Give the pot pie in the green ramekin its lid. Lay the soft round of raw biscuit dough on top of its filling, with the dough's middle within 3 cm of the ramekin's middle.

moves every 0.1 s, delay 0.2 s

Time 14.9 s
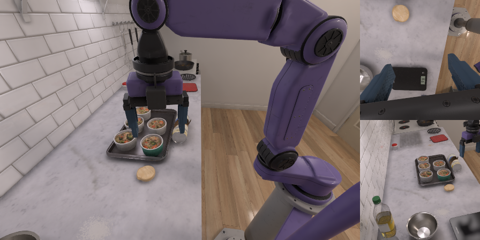C536 R489558313497600502599502516094e557511318

hold
R498504502501497500500
R494510507502494501500
R489518512502489502500
R484525516503484503500
R481532518505481504500
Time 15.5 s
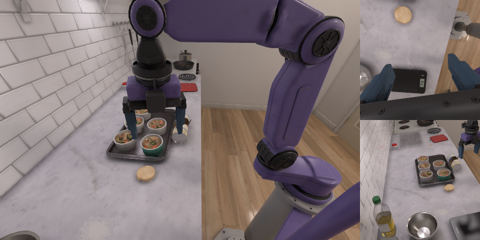C536 R487561315496600504597503523094e556511319

R480536520506479504495
R480538520506477505500
R480540519505477505497
R482541517506477505500
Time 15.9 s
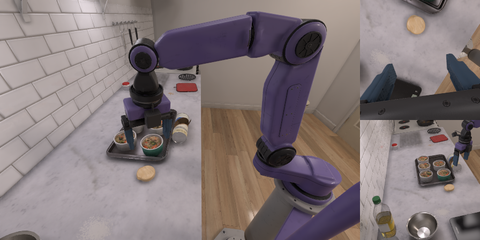C536 R478576323489599509586505551089e552512322

R483542516506477505496
R484543514505477505500
R486544513506477505500
R489541510506479504500
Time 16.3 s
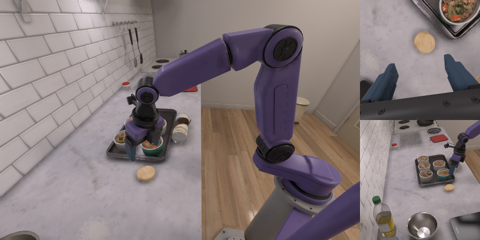C536 R469597331477597511558505582082e545515327

R492535507504482503500
R495527505503487503500
R497519502502491503500
R498511501501494501500
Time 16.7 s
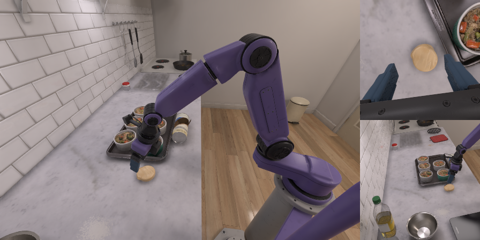C536 R466612335470595510535501594082e539519329

hold
hold
R500502500
R500510501
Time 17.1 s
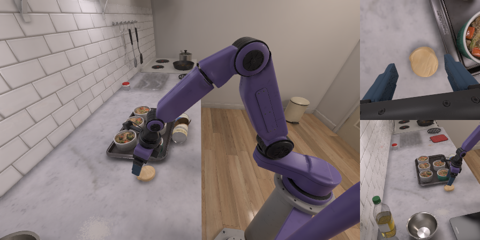C536 R465616335467594509528500596082e536520330

R500518502
R500524502
R500527502
R500524501
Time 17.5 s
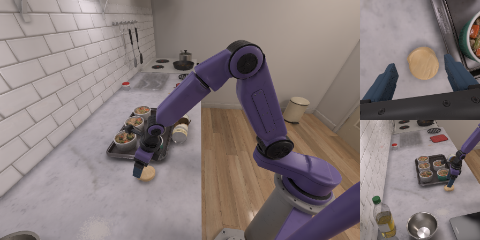C536 R465623336467594509528500596082e532523330

R500519500
R500513500
R500508500
hold
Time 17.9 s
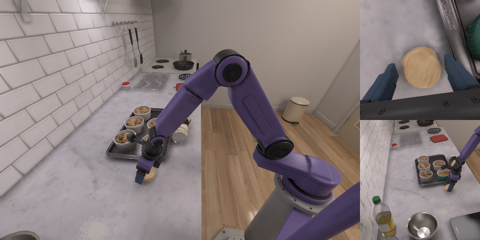C536 R465632336468594509528500596082e528526330

hold
hold
R500500500500500500475
hold
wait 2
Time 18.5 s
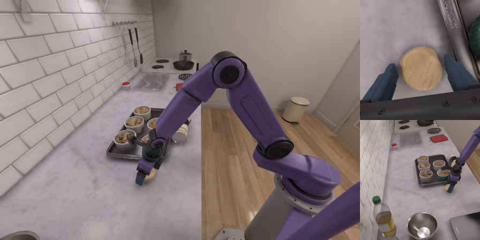C536 R465633336467594509528500596082e526527330

hold
hold
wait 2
R500492500
R500482501
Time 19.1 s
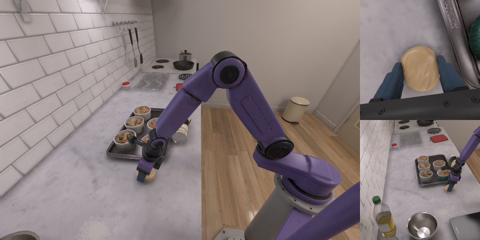C536 R465633336467594509528500596058e526527330

R500472505500502501500
R501464511500504501500
R502462523500506500500
R502464535501508500500
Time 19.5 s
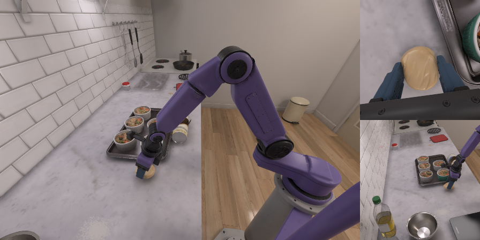C536 R465625337467594510529500596058e531524331

R502475545501508500500
R502488550500508500500
R502500547500507500500
R502507539500506501500
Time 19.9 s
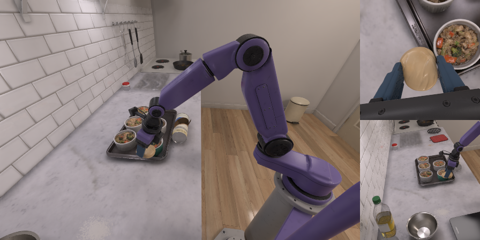C536 R466610354468594514541500591058e540520339

R502510527500505501500
R501509516
R500506507501501500500
hold
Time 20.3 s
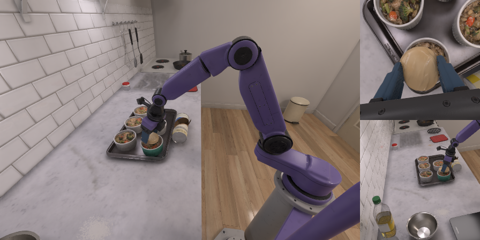C536 R467613369469594517548501588058e539522345

hold
hold
R501504500
R501509500
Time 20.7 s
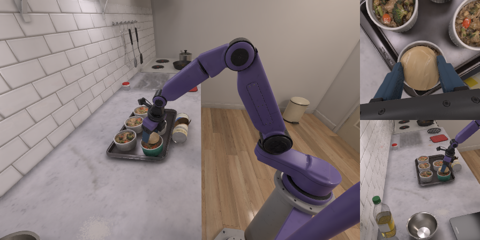C536 R467614371469593518549500587058e538522346

R500511500
R500510500
R500507500
R501505500
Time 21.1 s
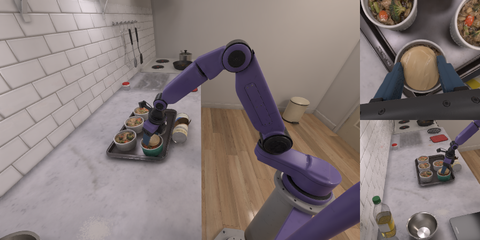C536 R467618371469593518549500587058e536523346

hold
R500501500
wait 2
R500501500500500500510
hold
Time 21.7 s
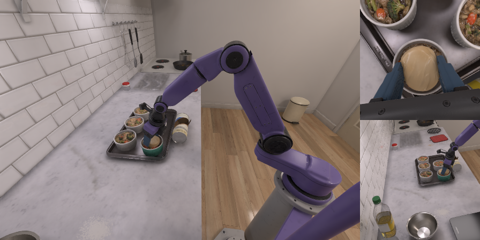C536 R467620371469593518549500587058e535524347

hold
R500500500
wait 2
R500499500
R500493500
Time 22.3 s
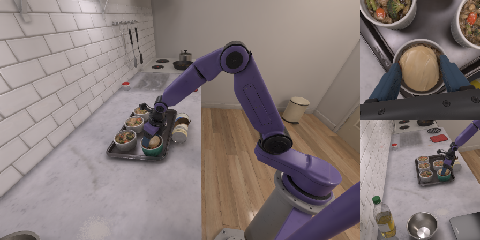C536 R467620371469593518549500587068e535524347

R500485500500500500512
R502475499
R503466498500500500514
R505461497
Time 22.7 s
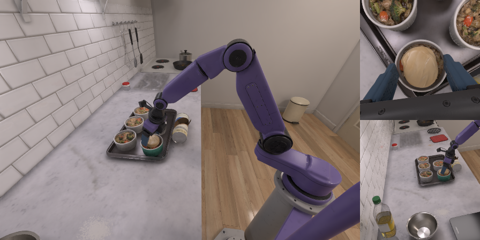C536 R467615371469593518549500587080e537523346

R508460496
R508467496e517489491
R506477496
R504489497
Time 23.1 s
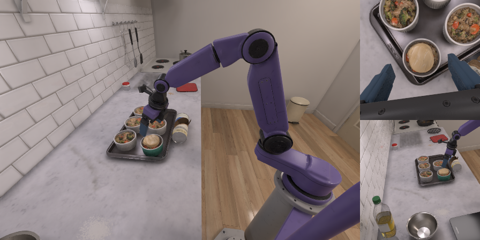C536 R470598369469593518549500587094e546518344

R501497500
hold
R500500500
hold
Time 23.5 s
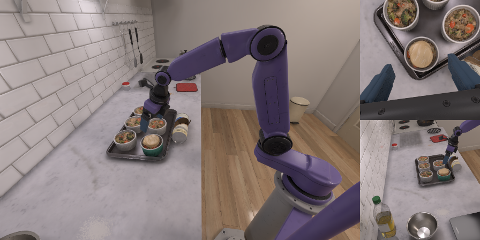C536 R471594368469593518549500587094e549515341

hold
hold
hold
hold
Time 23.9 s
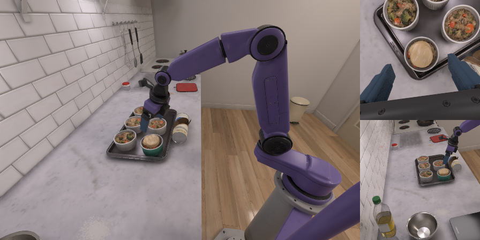C536 R471594368469593518549500587094e549515341

hold
hold
hold
hold
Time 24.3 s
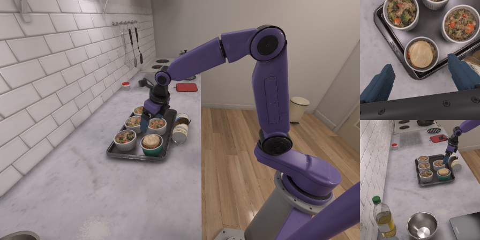C536 R471594368469593518549500587094e549515341

done
